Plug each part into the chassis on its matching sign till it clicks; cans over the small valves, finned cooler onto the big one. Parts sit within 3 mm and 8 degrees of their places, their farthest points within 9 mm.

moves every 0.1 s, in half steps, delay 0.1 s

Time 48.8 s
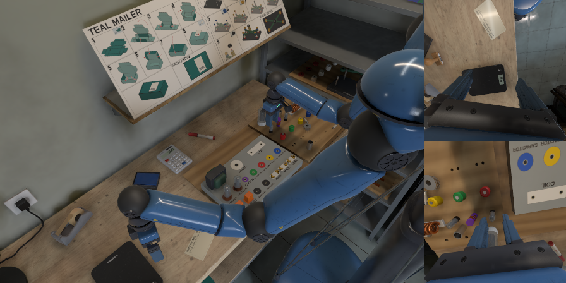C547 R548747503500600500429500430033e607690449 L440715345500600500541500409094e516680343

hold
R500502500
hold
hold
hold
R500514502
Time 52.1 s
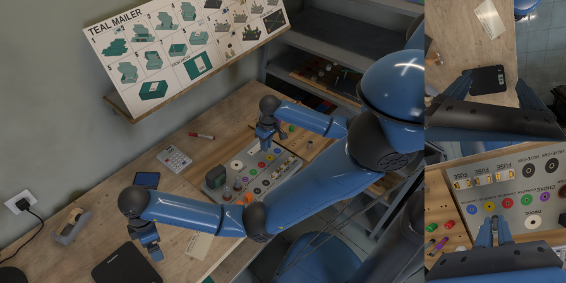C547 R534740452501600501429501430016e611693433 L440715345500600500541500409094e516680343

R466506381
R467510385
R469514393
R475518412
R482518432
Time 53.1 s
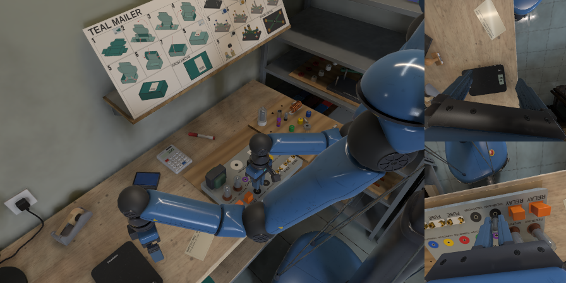C547 R524747416500600500429500430016e603691426 L440715345500600500541500409094e516680343

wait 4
R502506502
R502514502
R502516500
R500514500
R500514500
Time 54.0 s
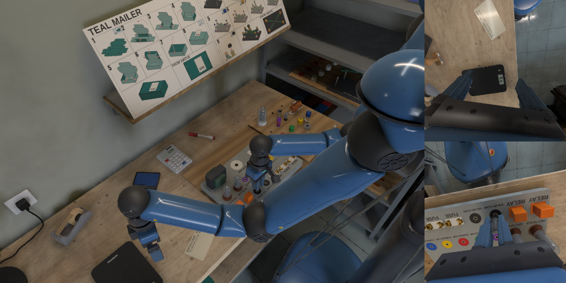C547 R524750417500600500429500430016e603691426 L440715345500600500541500409094e516680343

R500514500
R502516500
R502518500
R500516500
R500518500
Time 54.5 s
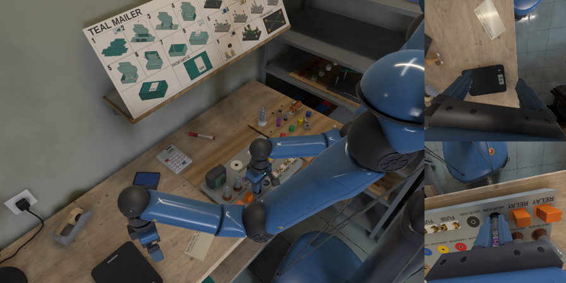C547 R524753417500600500429500430016e603691426 L440715345500600500541500409094e516680343

R502522500
R502524500
R502524502
hold
hold
R502512500500500500510
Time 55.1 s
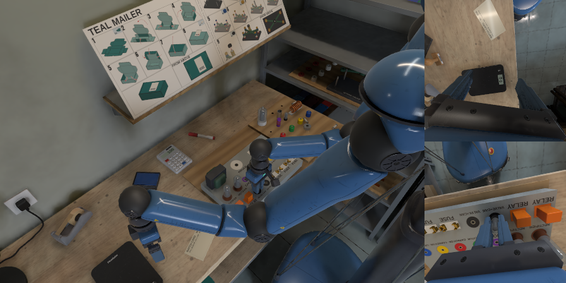C547 R524753417500600500429500430016e603691426 L440715345500600500541500409094e516680343

R502502500500500500512
R502500500
hold
hold
R502496500
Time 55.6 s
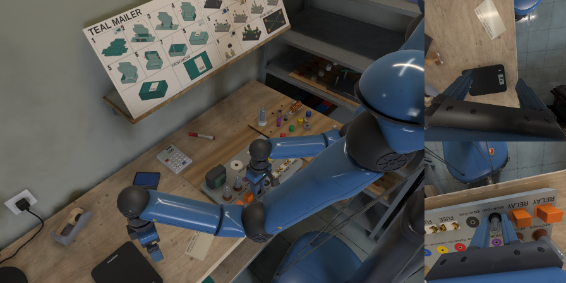C547 R524754417500600500429500430028e603691426 L439715345500600500541500409094e516680343

R500486500
R500472500
R498452500
R500442504
R508450521
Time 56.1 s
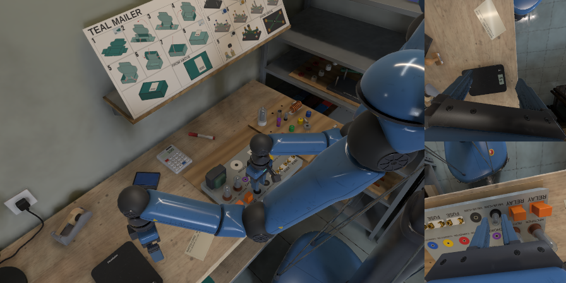C547 R524744417500600500429500430028e604691426 L439715345500600500541500409094e516680343

R519466542500500500505
R530480571
R540488596
R545494606
R547498610
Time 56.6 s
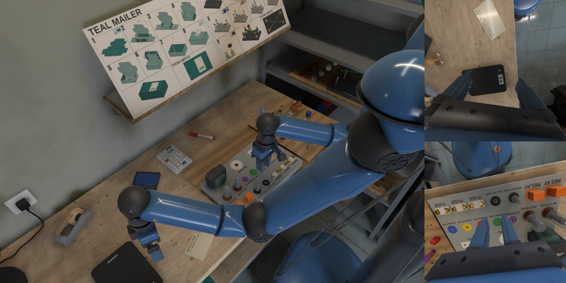C547 R533738438500600499429499430033e611693430 L440715345500600500541500409094e516680343

R545502610
R545502610
R547504610
R545504610
R545506612
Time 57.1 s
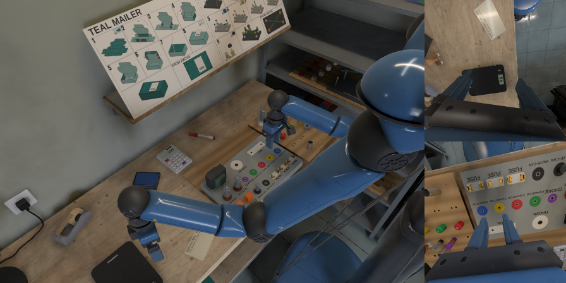C547 R546739468500600499429499430033e617694434 L440715345500600500541500409094e516680343

R545508614
R545510614
R545510612
R545512610
R545512610
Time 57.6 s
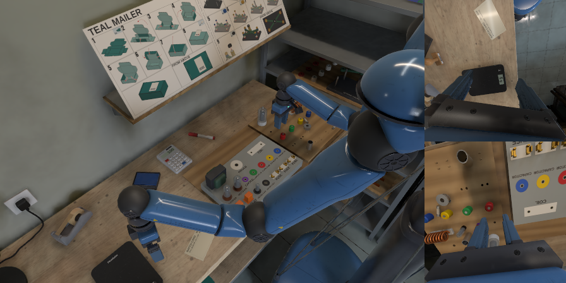C547 R558741498500600499429499430033e614692443 L440715345500600500541500409094e516680343

R541514606
R538518596
R532518577
R523518560
R515516537
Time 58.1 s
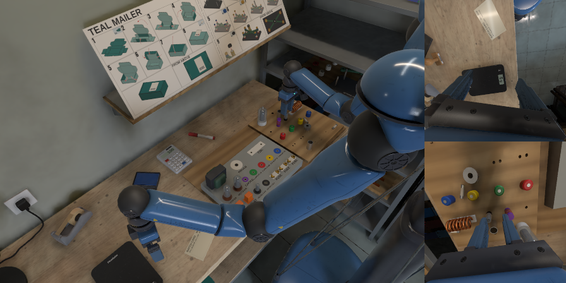C547 R568746522500600499429499430033e611689455 L440715345500600500541500409094e516680343

R508512519
R501508506
hold
hold
hold
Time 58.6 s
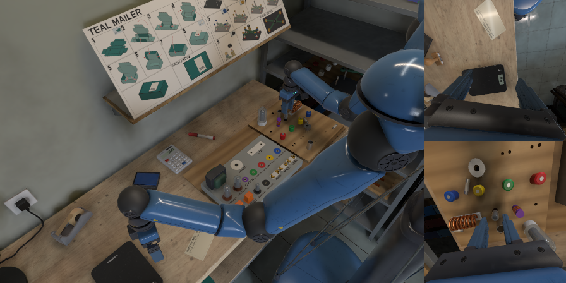C547 R569748524500600500429500430033e611688456 L440715345500600500541500409094e516680343

hold
R500514500
R500530500
R500538500
R500540500500500500493
R500534500
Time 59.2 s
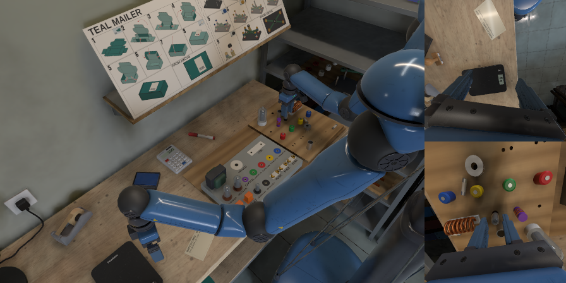C547 R569755524500600500429500430033e611688457 L440715345500600500541500409094e516680343

R500524500
R500512498
hold
hold
R502500500500500500474
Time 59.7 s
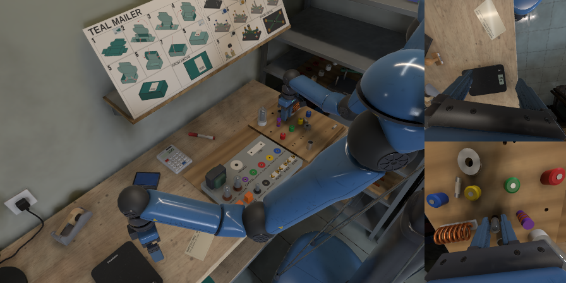C547 R569759524500600500429500430026e610688457 L440715345500600500541500409094e516680343

hold
hold
R500500500
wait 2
R500486500
R500472500
